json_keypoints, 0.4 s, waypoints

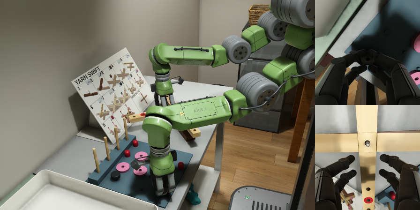R 527 68 75, -2 -1 -100, -66 75 1, 52, tips 18 -34 146, 18 34 147, -18 34 147, -18 -34 146. L 398 452 29, 0 0 -100, 63 -77 0, 0, tips 19 6 146, 18 -8 146, -18 -8 146, -18 9 146. Base. Camera 143 1050 703, 34 -80 -49, -93 -36 -5
{"right": {"points": [530.3, 69.9, 195.4, 550.9, 41.3, 75.2, 503.9, 95.4, 75.7], "thumb": [18.2, -33.7, 146.3], "index": [18.4, 34.0, 146.6], "middle": [-18.4, 33.9, 146.6], "ring": [-18.4, -33.6, 146.3]}, "left": {"points": [398.4, 451.8, 148.9, 404.6, 444.0, 28.9, 391.9, 459.4, 28.9], "thumb": [19.2, 6.3, 145.9], "index": [18.4, -8.1, 146.0], "middle": [-18.4, -8.0, 145.8], "ring": [-18.4, 9.1, 146.4]}, "base": [0.0, 0.0, 0.000]}

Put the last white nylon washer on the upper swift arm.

{"right": {"points": [526.8, 66.2, 215.0, 548.1, 37.7, 94.8, 500.5, 92.5, 95.3], "thumb": [18.2, -33.8, 146.3], "index": [18.4, 35.1, 146.6], "middle": [-18.4, 34.9, 146.6], "ring": [-18.4, -34.6, 146.3]}, "left": {"points": [417.5, 416.8, 190.2, 423.0, 408.4, 70.2, 411.8, 425.0, 70.2], "thumb": [18.2, -1.2, 142.2], "index": [18.4, 3.8, 140.9], "middle": [-18.4, 3.5, 140.3], "ring": [-18.4, -4.4, 140.7]}, "base": [0.1, 0.0, 0.000]}
